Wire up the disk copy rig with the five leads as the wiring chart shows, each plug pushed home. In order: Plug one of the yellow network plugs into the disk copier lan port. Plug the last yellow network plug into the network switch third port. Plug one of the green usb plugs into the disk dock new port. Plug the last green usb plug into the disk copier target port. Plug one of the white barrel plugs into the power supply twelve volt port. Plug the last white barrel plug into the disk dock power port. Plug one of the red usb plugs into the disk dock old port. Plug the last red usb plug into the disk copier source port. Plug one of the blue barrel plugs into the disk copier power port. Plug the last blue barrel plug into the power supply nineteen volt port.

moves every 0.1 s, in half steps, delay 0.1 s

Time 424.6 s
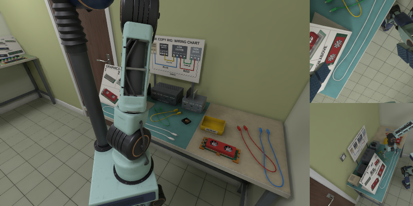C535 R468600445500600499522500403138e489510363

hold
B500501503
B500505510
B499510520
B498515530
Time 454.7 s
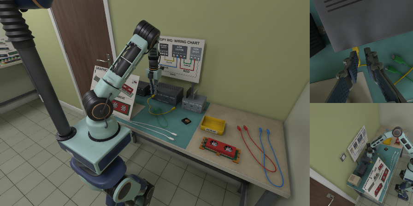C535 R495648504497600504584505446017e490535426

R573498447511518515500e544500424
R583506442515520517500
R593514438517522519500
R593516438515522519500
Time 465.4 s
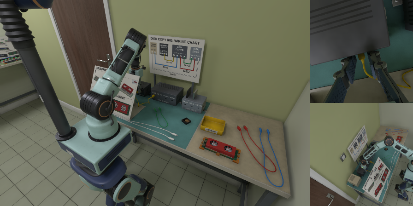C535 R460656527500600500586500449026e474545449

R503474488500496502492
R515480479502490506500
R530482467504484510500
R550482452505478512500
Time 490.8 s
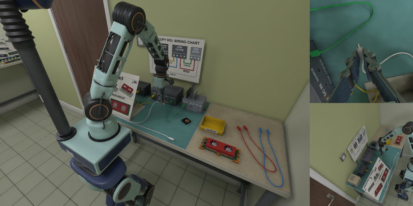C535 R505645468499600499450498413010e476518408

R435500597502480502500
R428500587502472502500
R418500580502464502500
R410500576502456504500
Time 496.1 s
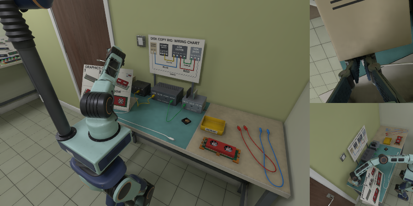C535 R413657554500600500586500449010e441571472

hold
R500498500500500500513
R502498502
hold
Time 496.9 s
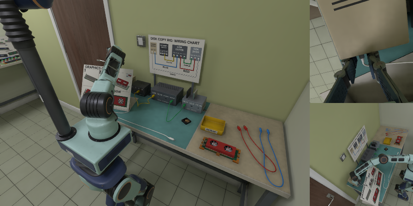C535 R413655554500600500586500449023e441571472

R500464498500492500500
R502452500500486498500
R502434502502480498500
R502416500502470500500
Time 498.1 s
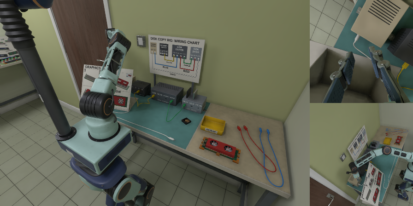C535 R419622549497600508595501532034e452552463

R525500479504430502500
R525500479504430504500
R525500479504432504500e551508486
R525500477502432504500
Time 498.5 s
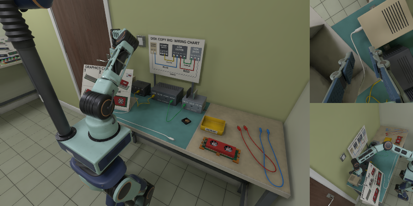C535 R424621544490599508566500575034e463549458

R525502477502430506500
R525500479502432506500
R525502477500432506500
R525502477500432506500
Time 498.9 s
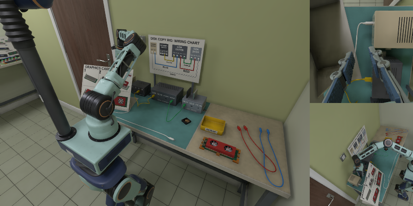C535 R430622539483599503520501598034e473552455

R525500477500430504500e522530505
R525500477498430504500
R525502479496432506500
R525502477496432506500
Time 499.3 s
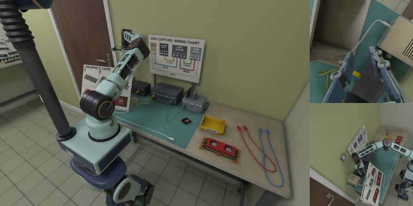C535 R435622535480598493469501595034e477557456

R525506477498432504500
R521514479498438504500
R515524483496446504500
R511536486496454502500
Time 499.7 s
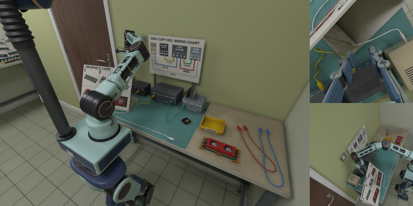C535 R440624530482597482429500570034e477562458

R507548488498462502500e504530510
R502562490498470500500e508534508
R500570492498474500500e506538510
R498570492498478500500
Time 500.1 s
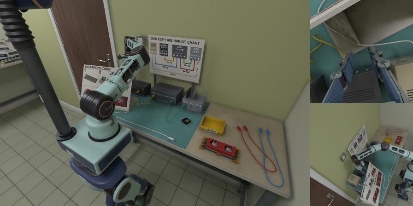C535 R442635528487596475412500548034e478568461

R498566494498480502500
R498556496500482502500
R498546496500486500500
R498532496500490500500
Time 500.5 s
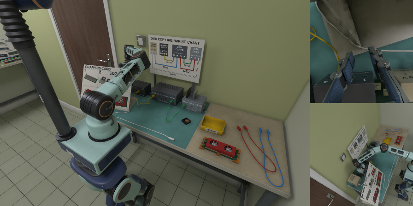C535 R441649526490596472406500535034e478575463

R500520498500494500500
R502510498
hold
R500500500
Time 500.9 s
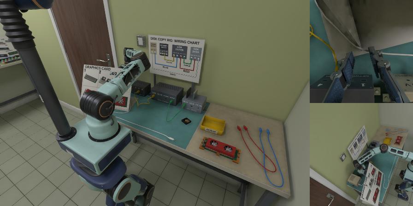C535 R441652526491596472405500531034e478577463

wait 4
R502500502
hold
hold
hold
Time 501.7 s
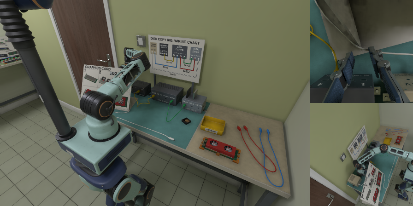C535 R441652526491596472405500531034e478577463

R497498486
R491494472500498500500
R490490463
R490490467
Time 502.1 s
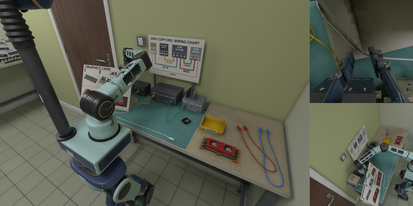C535 R440652522491596472405500531034e480575462

R495494480
hold
hold
R498500502500500500466
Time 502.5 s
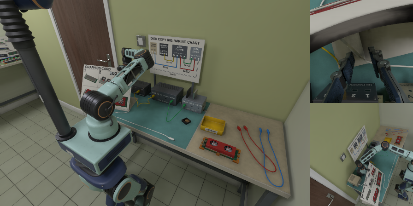C535 R439651518491596472405500531034e483573459

hold
R500500500
hold
hold
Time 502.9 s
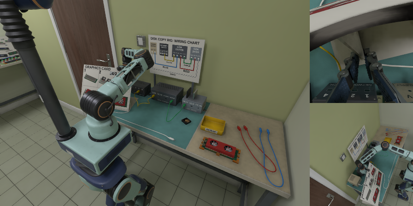C535 R439651519491596472405500531007e483573459

hold
hold
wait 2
R502500498
R504500496500502500500e508506496
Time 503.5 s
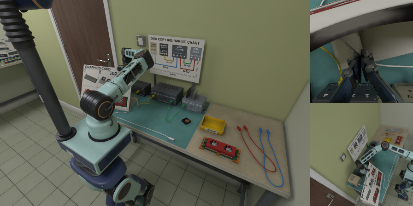C535 R439651519491596472405500530002e483573459

R508498490
R511500486500504500500
R515500481500504500500
R517500479500504500500
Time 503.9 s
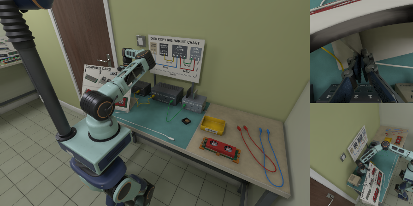C535 R441651517491596473405500532002e485573457

R519498479500504500500
R517500479
R517500481498502500500
R515500483498502500500
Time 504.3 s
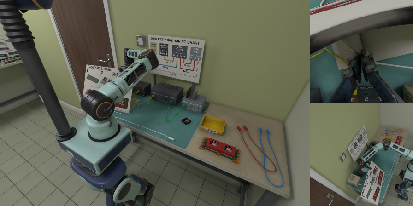C535 R444650513490596473406500535002e490571453

R511498488
R506498492
R504500496498500500500
hold
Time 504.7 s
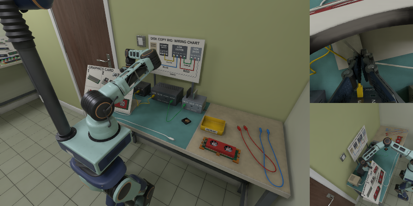C535 R446651510489596473407500536002e493570451

hold
R502498496
R506498492500502500500
R511498486
R515500481498502500500
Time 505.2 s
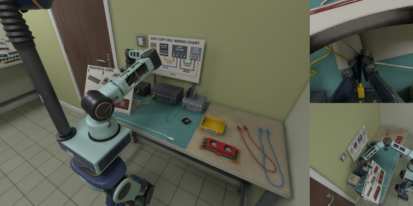C535 R446650509489596473407500537002e493570450

R517500475498504500500
R521500471498504500500e525500477
R526502465496504500500
R528504463494504498500
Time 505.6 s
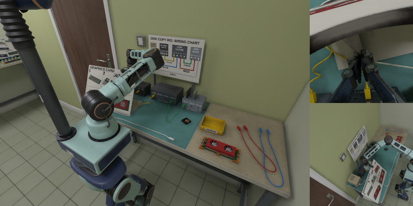C535 R449650506488596475409499540002e497568446

R532504459494504498500
R532504457
R532506455494502496500
R521506469498502498500
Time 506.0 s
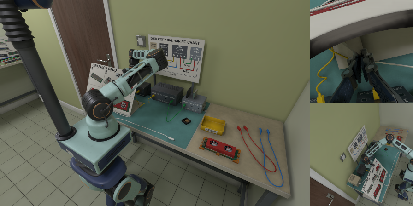C535 R453650501486596474410499543002e502567441

R511502484
R506500490500498500500
hold
hold
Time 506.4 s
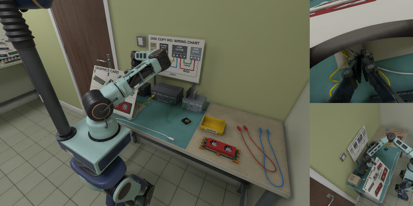C535 R456650496486596474411500546002e504566437

hold
hold
hold
hold
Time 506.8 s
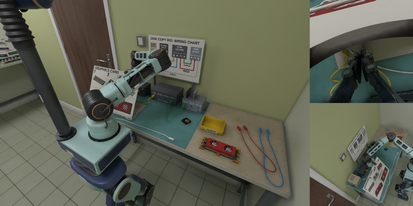C535 R456650496487596474411500545002e504566437

hold
hold
hold
hold
R500498498
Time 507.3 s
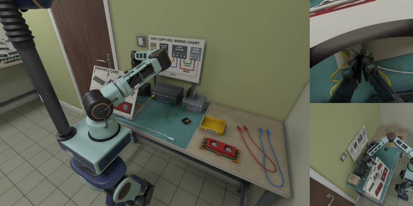C535 R456650496487596474411500545002e504566437

R500494498500498500500
R502490502500496498500
R506488506500494500500
R511492513498492502500
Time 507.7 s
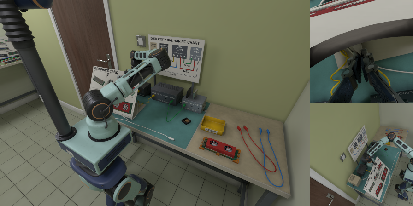C535 R457649496488596474410501544002e504565437

R515494517498490502500
R515498521500490502500
R515498519500490502500
R517500519500488502500e495516514
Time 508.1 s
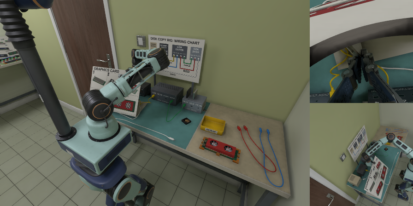C535 R459648500490596473408501538002e502566439

R517500521500488502500e495516514
R515500519500490502500e493512514
R513502515500492500500e494508510
R510506508
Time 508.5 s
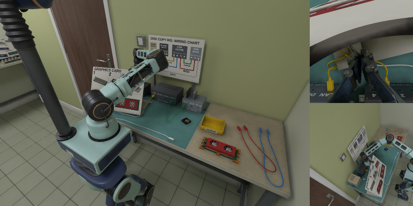C535 R463648504491596472405500530002e501568442

R506508504
R502508502
R500506502
hold
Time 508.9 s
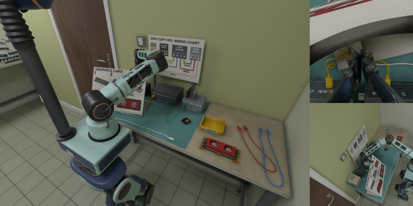C535 R464650505492596472404500529002e501570443

hold
hold
hold
hold
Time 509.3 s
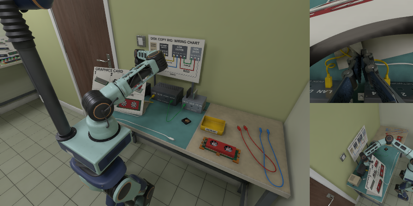C535 R464650506492596472404500529002e500570444

hold
R500496498
R500492498
R500488498
